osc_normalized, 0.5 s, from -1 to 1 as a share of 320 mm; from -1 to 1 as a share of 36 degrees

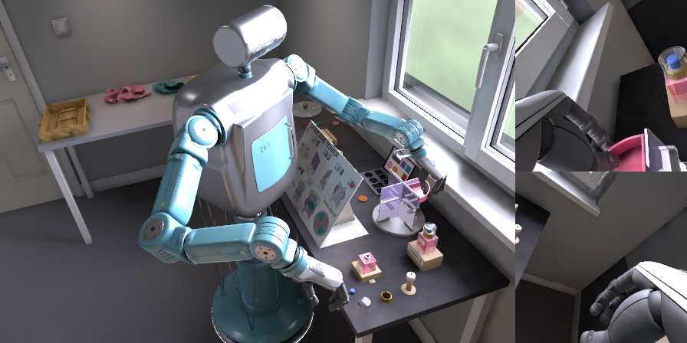R 519 -389 1062, 0 0 -100, 91 42 0, 21, tips 15 29 125, 21 65 126, 4 65 125. L 560 286 908, -1 -2 -100, -100 2 1, 0, tips 16 -37 124, 21 -51 125, 3 -50 125. Base. Camera 791 -908 1844, -51 63 -58, 81 58 -8

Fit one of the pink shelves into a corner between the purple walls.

[0.000, 0.000, 0.000, 0.000, 0.000, 0.000, 0.55, 0.000, 0.000, 0.000, 0.000, 0.000, 0.000, 0.000, 0.000, 0.000, -0.003, 0.000, -0.146, 0.000, 0.000, 0.000, 1.00, 0.000, 0.000, 0.000, 0.000, 0.000, 0.000, 0.000, 0.000, 0.000, 0.000, 0.000, 0.000]
